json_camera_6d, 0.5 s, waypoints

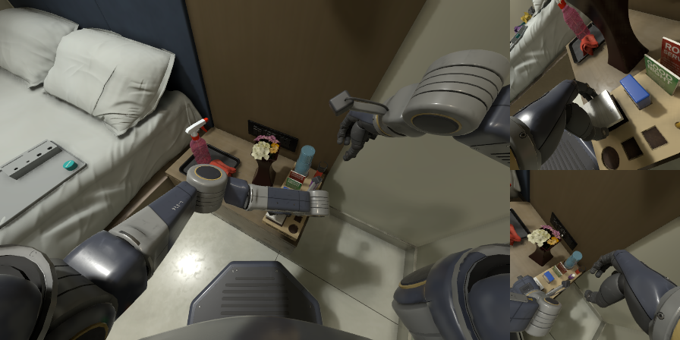R 216 -53 440, -1 58 81, 14 -80 58, 35, tips 15 21 125, 23 72 126, 6 72 126, -10 40 66, -21 40 59. L 93 156 727, 5 58 82, 85 40 -34, 65, tips 16 -6 125, 24 -87 126, 6 -86 125, -10 -43 56, -22 -42 51. Base. Head 0 54. Camera 757, 0 -58 -81
{"right": {"position": [0.216, -0.053, 0.440], "rotation": [-0.990, -0.119, 0.078, 0.142, -0.803, 0.579], "gripper": 0.035, "thumb": [0.015, 0.021, 0.125], "index": [0.023, 0.072, 0.126], "middle": [0.006, 0.072, 0.126], "ring": [-0.010, 0.040, 0.066], "little": [-0.021, 0.040, 0.059]}, "left": {"position": [0.093, 0.156, 0.727], "rotation": [0.525, -0.711, 0.468, 0.850, 0.403, -0.340], "gripper": 0.065, "thumb": [0.016, -0.006, 0.125], "index": [0.024, -0.087, 0.126], "middle": [0.006, -0.086, 0.125], "ring": [-0.010, -0.043, 0.056], "little": [-0.022, -0.042, 0.051]}, "base": [0.000, 0.000, 0.000], "head": [-0.001, 0.950]}

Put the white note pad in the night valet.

{"right": {"position": [0.215, -0.053, 0.441], "rotation": [-0.989, -0.125, 0.084, 0.151, -0.807, 0.572], "gripper": 0.036, "thumb": [0.015, 0.021, 0.125], "index": [0.023, 0.072, 0.126], "middle": [0.006, 0.072, 0.126], "ring": [-0.010, 0.041, 0.066], "little": [-0.021, 0.040, 0.059]}, "left": {"position": [0.096, 0.162, 0.736], "rotation": [0.521, -0.716, 0.464, 0.851, 0.398, -0.341], "gripper": 0.051, "thumb": [0.017, -0.025, 0.124], "index": [0.023, -0.079, 0.126], "middle": [0.006, -0.078, 0.124], "ring": [-0.010, -0.042, 0.057], "little": [-0.021, -0.041, 0.051]}, "base": [0.000, 0.000, -0.001], "head": [-0.002, 0.950]}
